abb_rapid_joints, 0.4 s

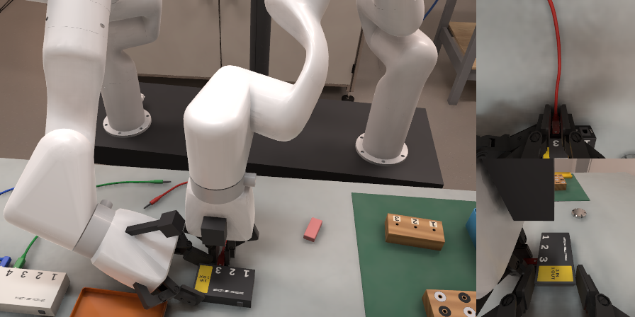R joints 36 30 -24 108 83 67 -129, 572 -14 28, -2 85 -53, 100 3 0, 58. L joints 66 25 -36 104 17 57 -156, 514 20 29, -1 1 -100, -3 100 1, 14. Camera 933 119 620, -73 -12 -68, -17 99 0
T_ROB_R: MoveAbsJ [35.6,29.7,-23.6,108.2,83.2,67.0,-129.5], vmax, fine, tool0;
T_ROB_R: g_MoveTo 58.4;
T_ROB_L: MoveAbsJ [66.0,24.9,-36.1,104.4,17.2,56.7,-155.5], vmax, fine, tool0;
T_ROB_L: g_MoveTo 14.5;

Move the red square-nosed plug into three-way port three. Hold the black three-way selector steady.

T_ROB_R: MoveAbsJ [35.1,28.4,-24.2,108.8,82.1,67.8,-129.0], vmax, fine, tool0;
T_ROB_R: g_MoveTo 66.4;
T_ROB_L: MoveAbsJ [66.6,23.0,-36.6,104.5,15.9,58.1,-154.6], vmax, fine, tool0;
